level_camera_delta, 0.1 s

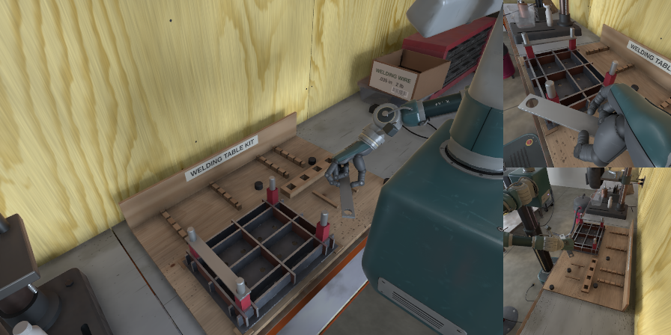R 226 595 642, -7 87 -49, -99 0 14, 16, tips 18 25 107, 18 67 107, 6 45 62, -10 42 56, -22 42 51. Base. Camera 749, -4 62 79, 100 6 0

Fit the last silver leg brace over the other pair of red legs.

R471488498500481500484t500509496i502490495m500499501r500500500l501499501 B500500500
